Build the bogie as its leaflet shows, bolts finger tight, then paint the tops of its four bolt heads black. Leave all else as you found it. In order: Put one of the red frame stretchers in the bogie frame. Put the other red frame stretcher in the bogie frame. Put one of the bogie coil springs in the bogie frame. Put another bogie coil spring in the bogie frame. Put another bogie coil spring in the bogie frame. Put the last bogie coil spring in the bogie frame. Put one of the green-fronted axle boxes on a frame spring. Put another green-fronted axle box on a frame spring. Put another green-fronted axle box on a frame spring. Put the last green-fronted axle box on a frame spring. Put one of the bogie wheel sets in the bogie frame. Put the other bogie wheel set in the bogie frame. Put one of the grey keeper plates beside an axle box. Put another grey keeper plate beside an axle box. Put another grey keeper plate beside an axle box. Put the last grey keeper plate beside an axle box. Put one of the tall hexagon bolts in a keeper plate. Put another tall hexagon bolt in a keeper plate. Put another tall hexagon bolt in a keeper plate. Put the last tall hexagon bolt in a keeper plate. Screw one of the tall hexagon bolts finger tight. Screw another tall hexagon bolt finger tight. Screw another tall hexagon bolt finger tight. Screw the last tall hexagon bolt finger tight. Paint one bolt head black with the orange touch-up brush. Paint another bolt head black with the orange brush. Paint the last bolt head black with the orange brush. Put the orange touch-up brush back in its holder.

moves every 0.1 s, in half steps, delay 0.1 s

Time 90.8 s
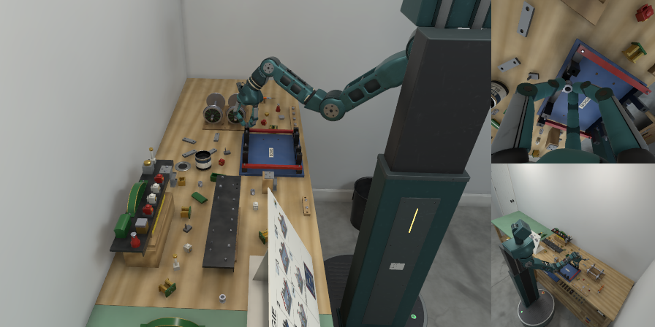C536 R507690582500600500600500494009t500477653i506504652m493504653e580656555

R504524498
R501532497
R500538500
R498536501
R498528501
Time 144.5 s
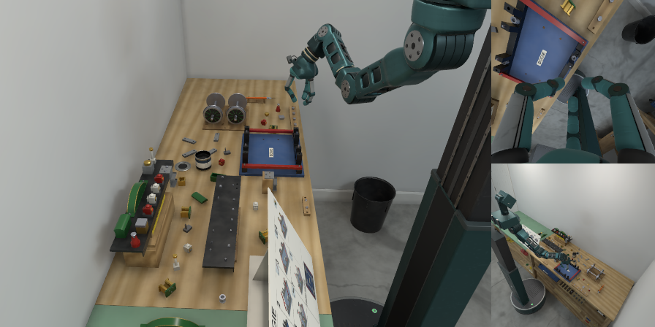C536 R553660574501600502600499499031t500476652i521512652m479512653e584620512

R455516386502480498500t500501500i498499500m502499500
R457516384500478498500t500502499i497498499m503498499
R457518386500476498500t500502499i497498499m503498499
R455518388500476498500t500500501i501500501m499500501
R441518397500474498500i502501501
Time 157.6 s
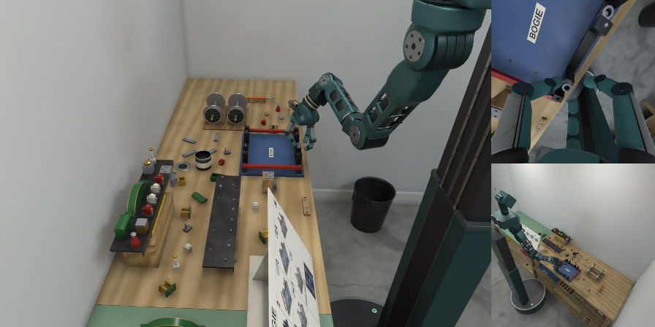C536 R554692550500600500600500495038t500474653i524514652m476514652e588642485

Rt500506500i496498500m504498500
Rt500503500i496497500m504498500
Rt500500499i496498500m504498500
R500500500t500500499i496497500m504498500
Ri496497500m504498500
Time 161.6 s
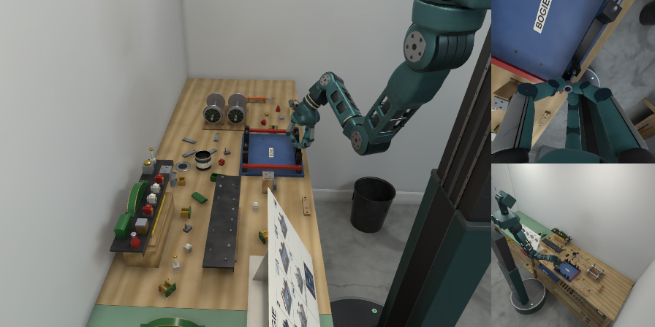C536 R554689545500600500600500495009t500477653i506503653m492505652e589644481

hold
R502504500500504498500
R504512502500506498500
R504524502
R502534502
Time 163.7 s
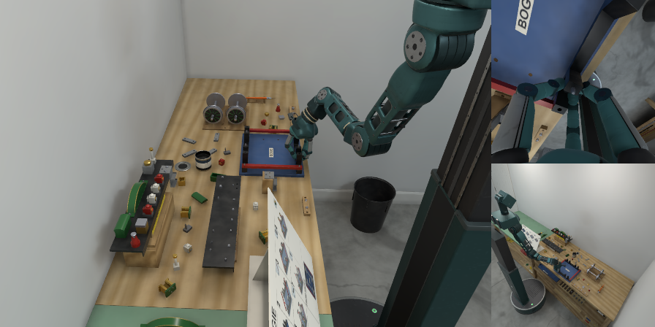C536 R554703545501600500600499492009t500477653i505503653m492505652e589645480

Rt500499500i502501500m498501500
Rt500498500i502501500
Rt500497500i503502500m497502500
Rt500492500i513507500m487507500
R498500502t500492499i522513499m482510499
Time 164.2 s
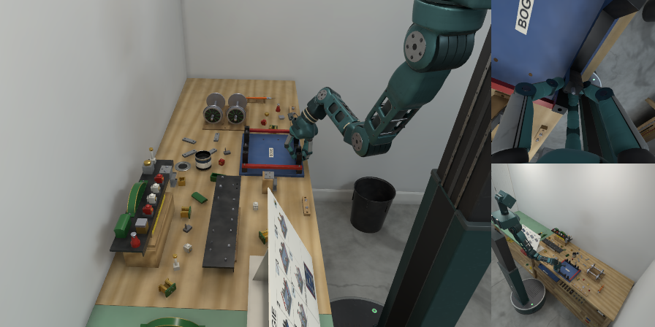C536 R554703545501600500600499492013t500474653i506504652m490506652e589645480

Rt500496500i523513499m482510499
Rt500501500i512507500m493504500
R500494500t500503500i501501501m500500501
R500486498t500504500i496498501m503498501
R500470498t500504500
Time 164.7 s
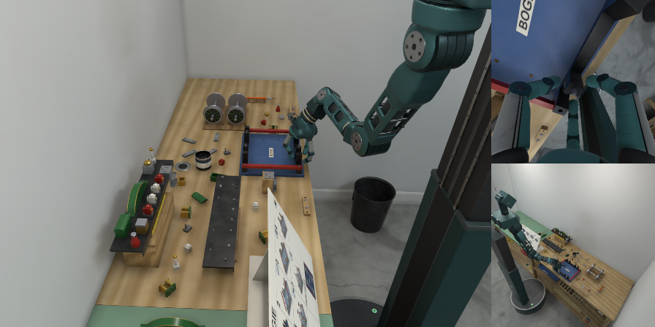C536 R553702545501600500600499492045t500469653i527516652m474515652e589645480

R500454498
R500440502
R500436502
R502450500
R500474500
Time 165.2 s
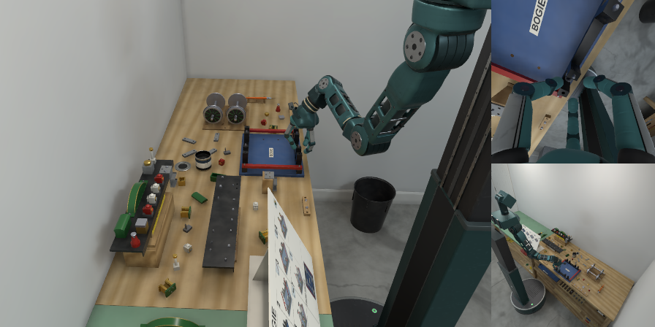C536 R553689545501600500600499492039t500473653i524514652m476514652e588644482

hold
R500500500
hold
R495500488t500494500i504502500m496503500
R489502468t500489500i509505500m491505500
R477504439500498500500t500488500i511506500m489506500
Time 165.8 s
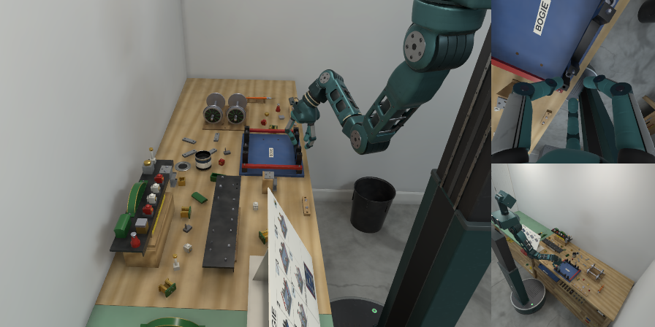C536 R553687544501600500600499492044t500469653i526515652m474515653e588645480

R468506409500494500500
R459506388500492500500
R457506380500490500500
R457506382500488500500
R459508384498484500500
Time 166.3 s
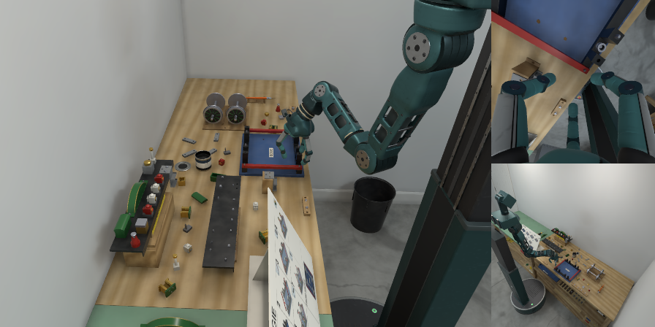C536 R544689519501600500600499498065t500460653i535520653m465520653e591651461

R459508386498482500500
R457508386498480500500
R451508386498478502500
R443508388498476502500
R443506390498474502500
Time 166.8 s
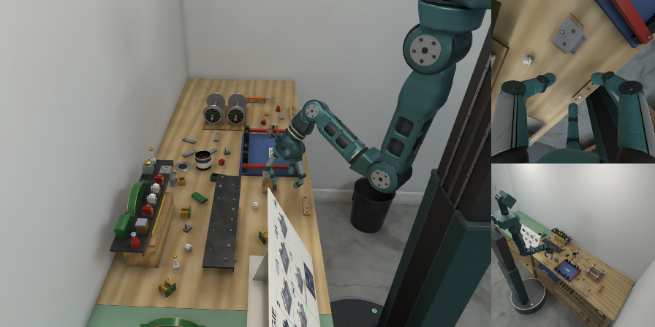C536 R533690492501600500599499513065t500460653i536521653m464521653e595652450

R447506388498474500500
R457506386498474500500
R467508381498474502500
R477512397498478502500
R487522427498484502500
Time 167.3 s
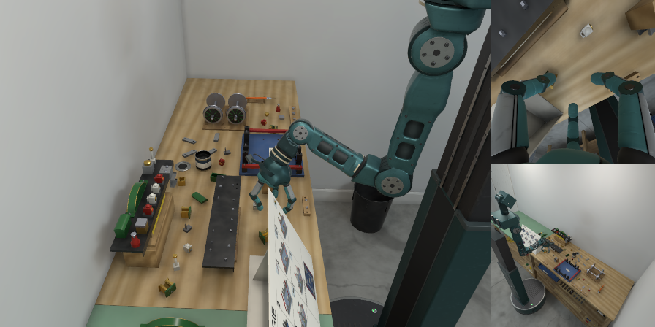C536 R521692463501600500594499535065t500460653i536521653m464521653e597652447

R494522462
R497514486
hold
R500500500500500500500
hold
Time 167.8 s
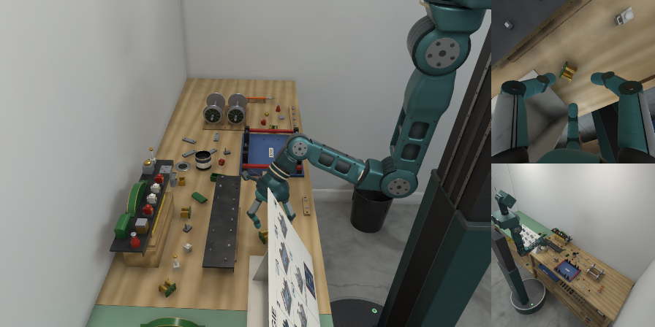C536 R519696453500600500591500542065t500460653i536521653m464521653e598652447

hold
R500516502500498500500
R500532504
R500542504500498500500
R500540502500498502500
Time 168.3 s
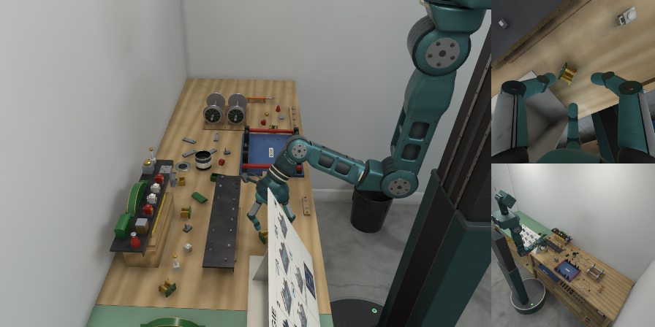C536 R519699453501600500590499543065t500460653i536521653m464521653e598652447

R500540500
R500536500
R500526500
R500516500
R500508500
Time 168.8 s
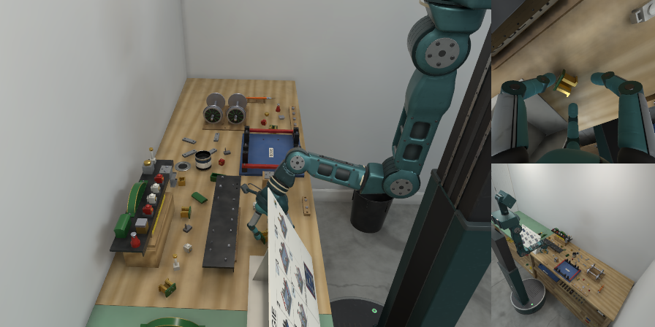C536 R519708454500600500590500544065t500460653i536521653m464521653e600652447

hold
hold
Rt500503500i497499500m503498500
Rt500506500i496497500m505497500
hold
Rt500506500i496497500m505497500
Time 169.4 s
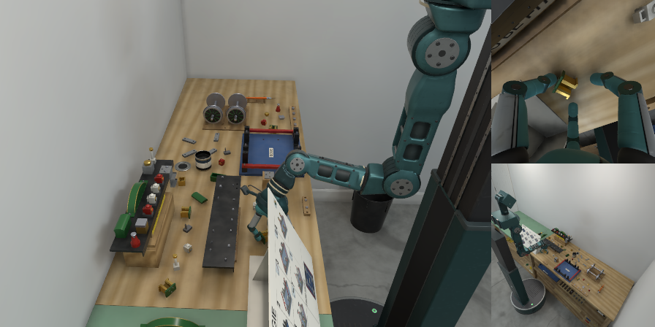C536 R519709454500600500590500544058t500463653i533519653m468519653e600652447

Rt500500499i496497500m505497500
Rt500499500i496497500
Rt500498500i496497500m505497500
Ri496497500m505497500
Ri496497500
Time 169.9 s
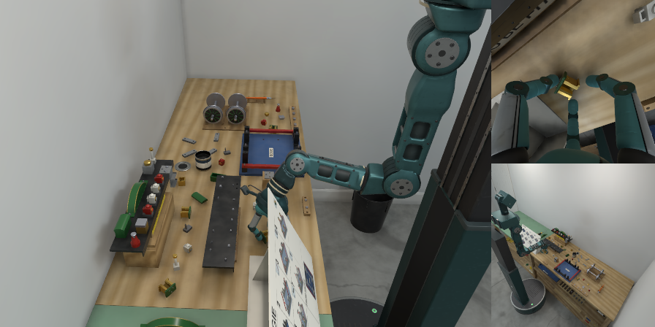C536 R519709454500600500590500544049t500465653i528516653m473515653e600652447

Ri496497500m505497500
Ri496497500m505497500
Ri496497500m505497500
Ri495497500m505497500
Ri495497500m505497500
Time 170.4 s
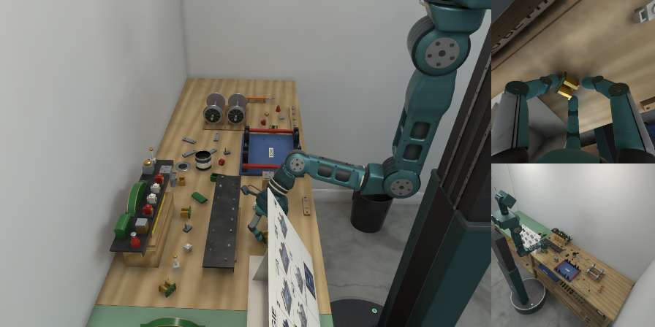C536 R519709454500600500590500544037t500464653i521512653m481511653e600652447

Ri495497500m505497500
Ri495497500m500500499
Ri495497500m498501500
Rt500501499i499499499m502499499
Rt500502500i499500499
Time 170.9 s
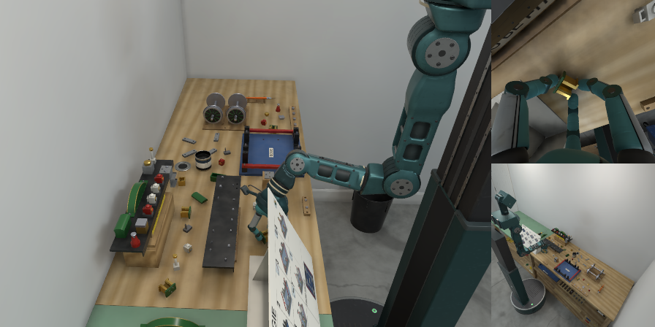C536 R519709454500600500590500544031t500464653i515508653m484509652e600652447

hold
hold
hold
Rt500503499i498499499m503498499
Rt500506498i494496497m507496497
Rt500509497i491495495m510494495
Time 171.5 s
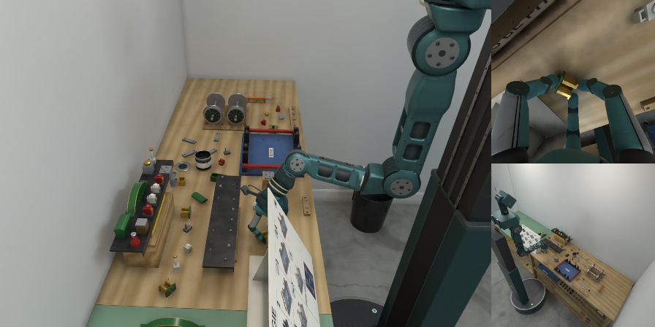C536 R519709454500600500590500544028t500465653i514508652m486508652e600652447

hold
Rt500510497i494496497
R500498500t500509497i496497498m506496497
R500492500
R500484500
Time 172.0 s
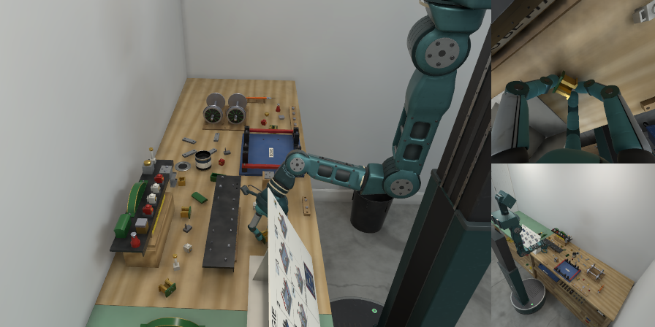C536 R519709454500600500590500544022t500465652i510506650m490506651e600652447

R500480500i497497498m505496497
R500476502i497497498m504496497
R498456508500502500500i497497498m504496497
R497438520500506500500i498496499m504495498
R490436550500514500500i498496499m504495498
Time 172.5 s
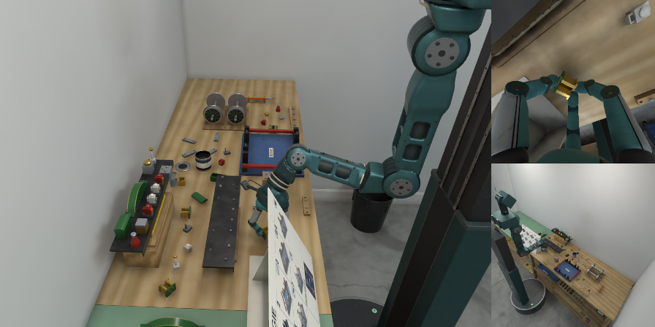C536 R519701455500600500590500543022t500465652i510506650m490506650e599652447

R486448581500520500500t500510497i498496498m504495497
R482464601500524498500i498495498m504494497
R483478609500526498500i498495498m504494497
R481486611500526500500i499495498m503494497
R483488611500522500500i499495498m503494497
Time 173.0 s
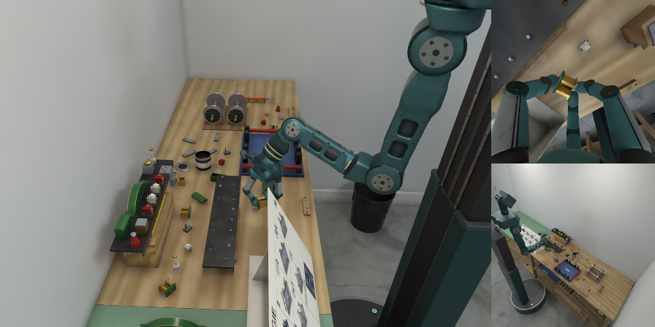C536 R516691474500600500596500527022t500465652i510506650m490506651e590652451

R483488611502520500500i499495498m503494497
R481488609502518500500i499495499m503494497
R481488609502516500500i499495499m503494497
R481488609502516500500i499495499m503494497
R481488611502514500500i499495499m502494498
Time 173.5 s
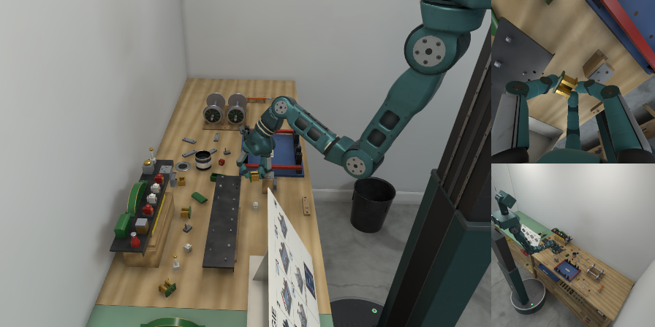C536 R511688505501600499600500508022t500465652i510506650m490506651e576647467

R481488609500512502500i500495499m502494498
R483486609500510502500i500495499m502494498
R483486609502510500500i500495499m502493498
R483486611502508500500i500495499m502493498
R483490605502506500500t500511497i500495499m502493498
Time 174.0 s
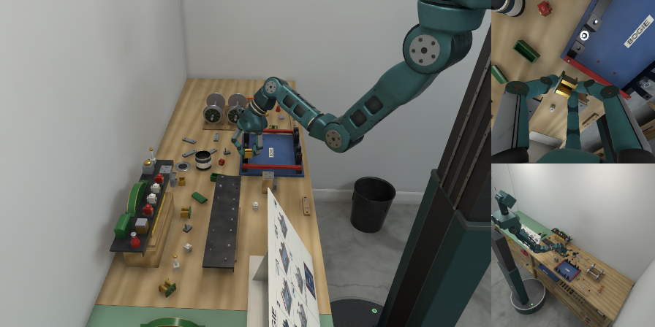C536 R507686530500600499600500499022t500465652i510506651m490506651e568638482

R487502577502504502500i500495498m502493497
R492514540t500510497i500495498m502493497
R499516512500502500500i500495498m502493497
Ri500495499m502493498
Ri500495499m502493498
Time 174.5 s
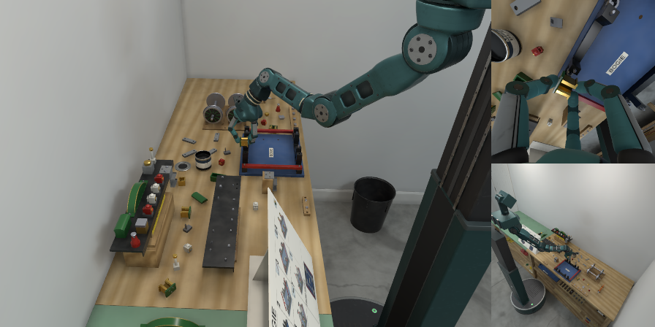C536 R504687547500600499600500495022t500465652i510506650m490506651e562628494

Ri500495499m502493498
R500498500i500495499m502493497
Ri500495499m502493497
R502502500502500504500i500495499m502493497
R504508500504502508500i500495499m502493498
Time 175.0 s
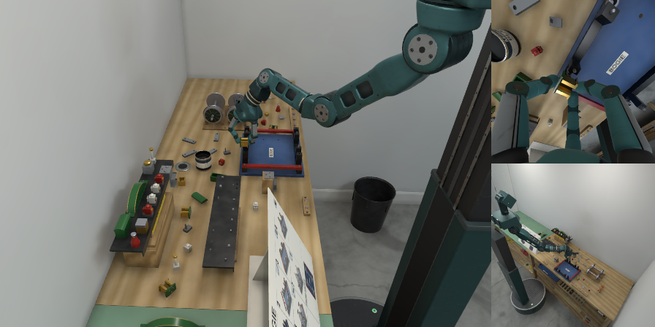C536 R504687547500600500600500495022t500465652i510506650m490506651e562628494

R508514500506504508500i500495499m502493498
R508514502506504510500i500495499m502493498
R506512500504504508500i500495499m502493498
Ri500495499m502493498
Ri500495500m502493498
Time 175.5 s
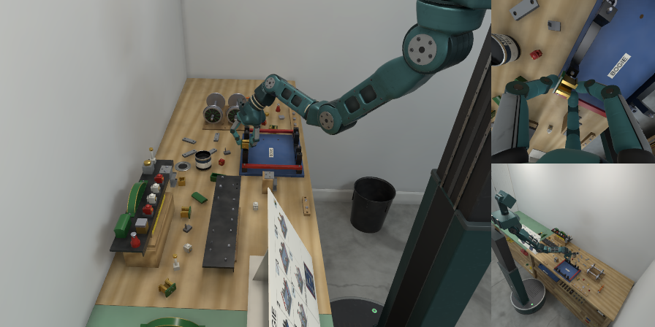C536 R506690547494600504600507493022t500465652i511506650m490506651e566633491

Ri500495500m502493498
Rt500511497i500495499m502493497
R500502500i499495498m502493497
R502510500i499495499m502493498
R502518500i500495499m502493498
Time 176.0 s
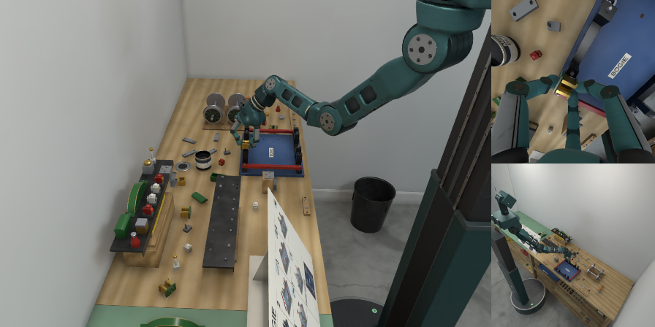C536 R506691547494600504599507492022t500465652i510506651m490506651e566633491

R500520500i500495499m502493498
R500522500i500495499m502493498
R498520502502500502500i500495499m502493498
R500518502i500495499m502493498
R500514502i500495499m502493498
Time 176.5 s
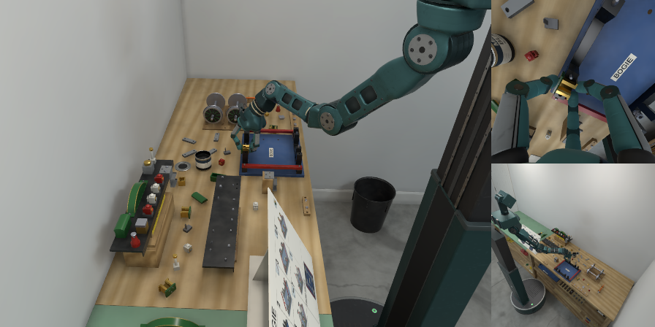C536 R506696547493600505599507493022t500466652i510506651m490506651e566633490

R498508502i500495499m502493498
Ri500495499m502493498
Ri500495499m502493498
Ri500495499m502493497
Ri500495499m502493497
R500500502t500505499i500497500m501496499
Rt500499500i499500500m500500501
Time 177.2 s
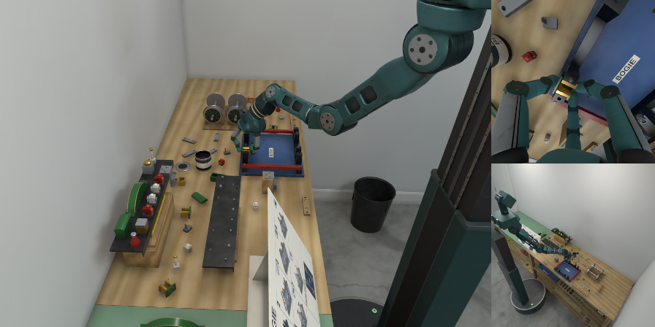C536 R506698547493600505599507493022t500465652i510506651m490506651e566633491

Ri501501500m499501500
R498500502t500499500i502501500m499501500
Rt500499500i503502500m498501500
Rt500498500i503502500m498501500
Rt500492500i514508501m487507500
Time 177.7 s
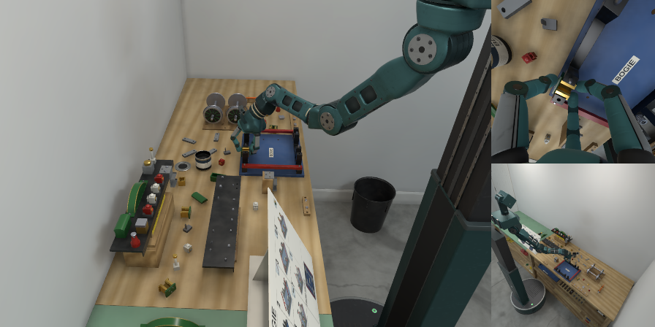C536 R506698548493600505599508492027t500463653i512507651m487507652e566633491

Rt500489499i520512501m476514499
Rt500493500m478513500
Rt500498500m488507501
Rt500502500i505503500m497502501
Rt500504500
